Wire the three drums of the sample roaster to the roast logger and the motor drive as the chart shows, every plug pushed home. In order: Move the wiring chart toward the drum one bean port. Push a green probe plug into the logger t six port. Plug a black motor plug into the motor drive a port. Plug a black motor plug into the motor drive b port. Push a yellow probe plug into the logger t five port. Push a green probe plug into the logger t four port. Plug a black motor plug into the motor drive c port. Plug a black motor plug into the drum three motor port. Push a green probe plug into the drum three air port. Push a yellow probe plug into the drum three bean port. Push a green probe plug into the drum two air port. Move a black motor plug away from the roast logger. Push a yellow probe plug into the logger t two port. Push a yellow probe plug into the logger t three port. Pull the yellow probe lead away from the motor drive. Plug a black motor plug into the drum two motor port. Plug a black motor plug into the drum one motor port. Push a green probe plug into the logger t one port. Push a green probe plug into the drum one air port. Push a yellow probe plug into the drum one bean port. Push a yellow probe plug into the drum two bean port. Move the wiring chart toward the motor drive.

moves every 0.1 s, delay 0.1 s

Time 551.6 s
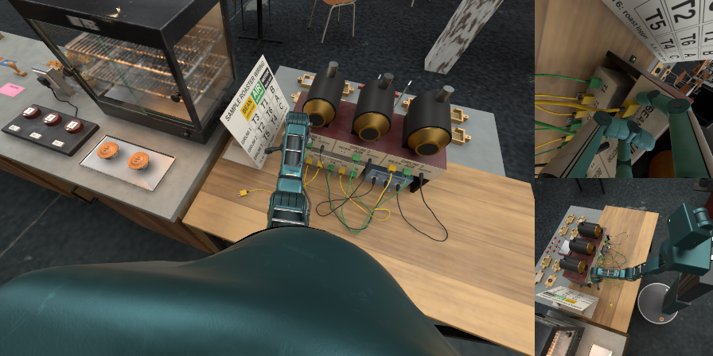C561 R529673386521574564527433569043t500530606i525515652m474515653e513625295 E519560

R494487492500497500500
R490486490500493500500
R483489489500486499500
R478493488500480499500
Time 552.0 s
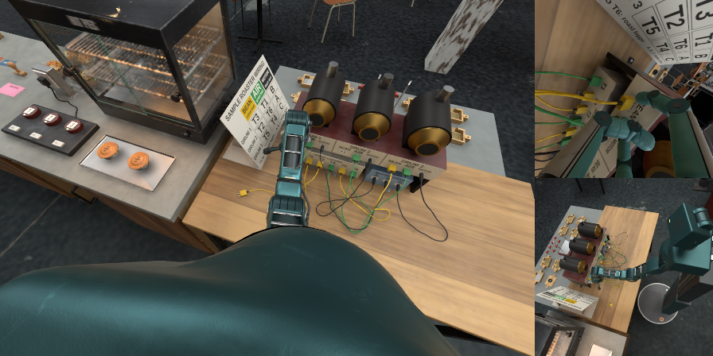C561 R526668382516574565522433571042t500530606i525515652m474515653e511627292 E519560

R475498488500477499500
R474502489500476499500
R473507488500473499500
R473510487499470499500
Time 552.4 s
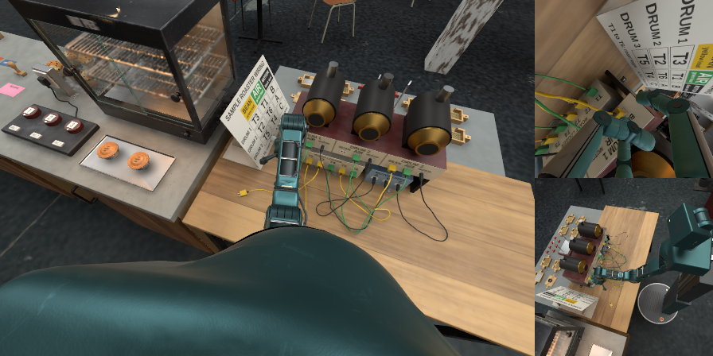C561 R514667377495574567496432574042t500530606i525515652m474515653e510631287 E519560

R474513485498468499500
R475515484498467499500
R476516484498467499500
R477517484499467498500
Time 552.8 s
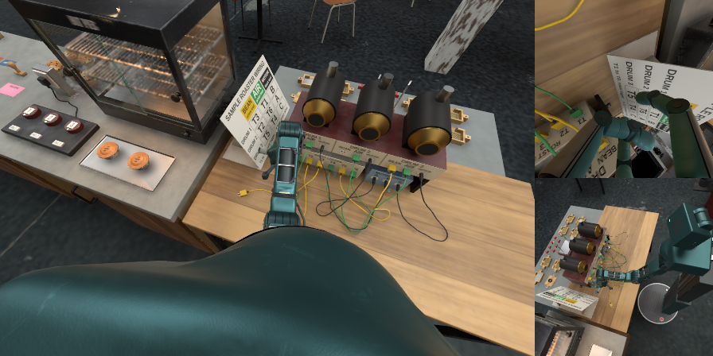C561 R503673370466575556462434565042t500530606i525515652m474515653e509632285 E519560

R479518483499467498500
R479519483499467498500
R479519483499467498500
R480520484499467499500
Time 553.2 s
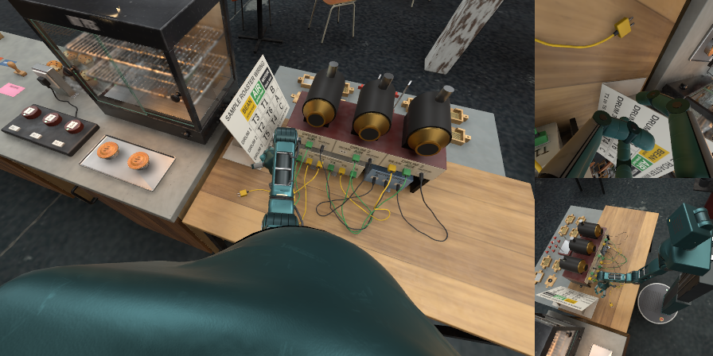C561 R493681363446577534434437540042t500530606i525515652m474515653e508632285 E519560

R482520484500468499500
R483520485500468500500
R486520487500470500500
R488518489500473501500
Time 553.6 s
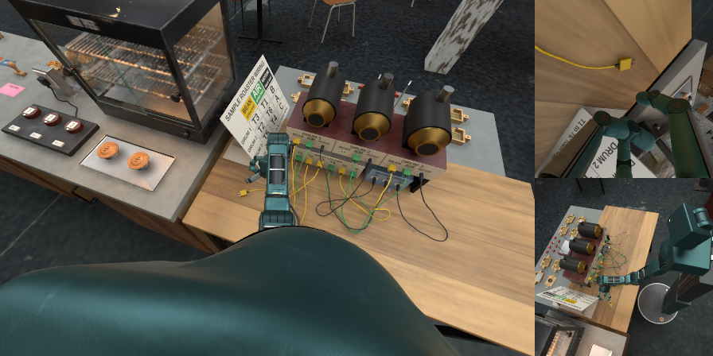C561 R485689355437578505423437506042t500530606i525515652m474515653e506630288 E519560

R490516491500477501500
R493513493500482501500
R495509495500487500500
R496506496500491500500
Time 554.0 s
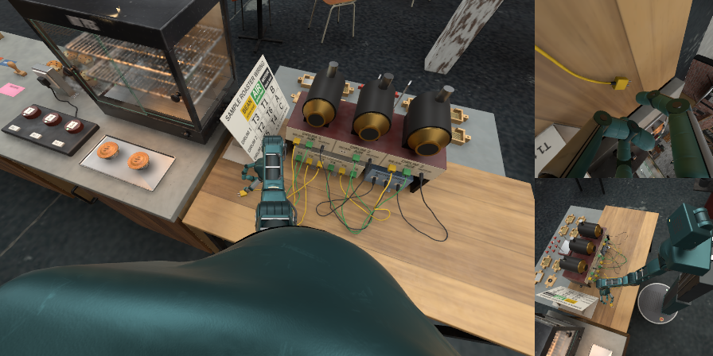C561 R481696351438577484426436481042t500530606i525515652m474515653e504628292 E519560

R497504498500494500500
R499502499500497500500
R500500500
R500500500
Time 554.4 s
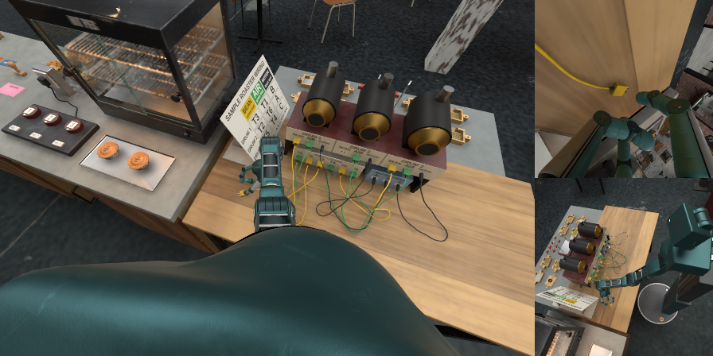C561 R480697350439577480427436477042t500530606i525515652m474515653e504627293 E519560

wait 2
R500500500
hold
R500501500
R499505500500498501500
R499511499500497501500
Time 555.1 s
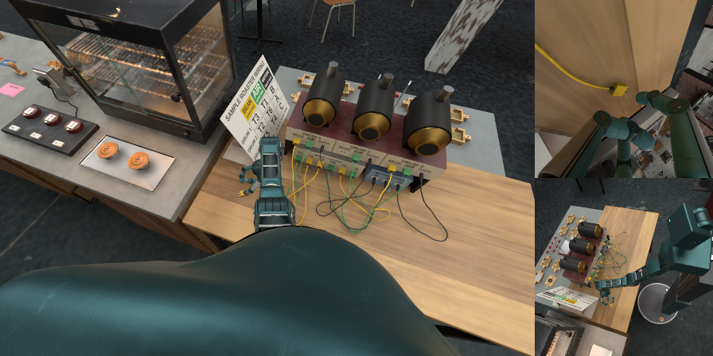C561 R480698350439577480427436476042t500530606i525515652m474515653e504626294 E519560

R499516499500497501500
R498520499
R499518500500499500500
R500515499500499500500
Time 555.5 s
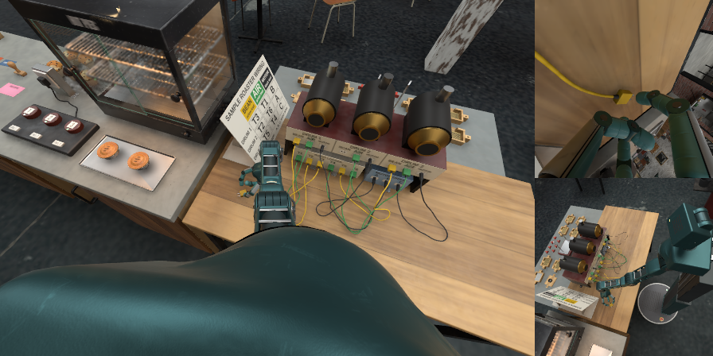C561 R479705350439576478429435474042t500530606i525515652m474515653e504623298 E519560

R500510500
R500507499
R500504500
hold
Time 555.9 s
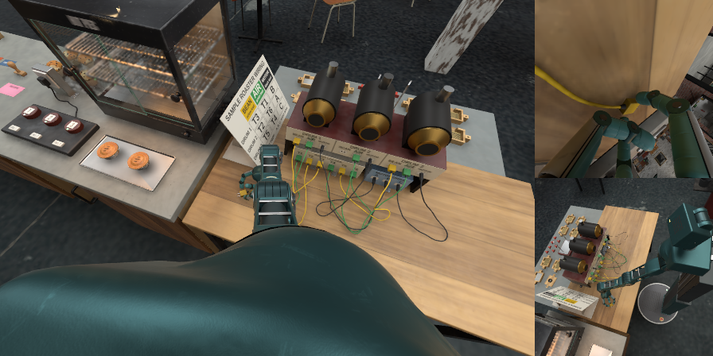C561 R479709349439576477429435474042t500530606i525515652m474515653e504620301 E519560

hold
hold
hold
hold
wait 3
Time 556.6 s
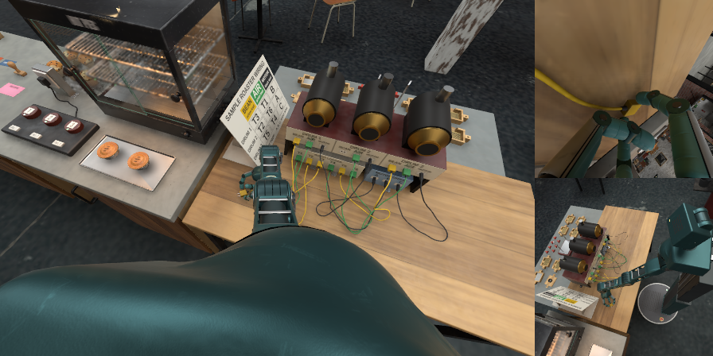C561 R479709350439576477429435473042t500530606i525515652m474515653e504620301 E519560

hold
Ri492496502m508496502
Ri484491494m516491493
Ri483490492m517490492
Ri484491491m516490491
Ri484491491m516491491
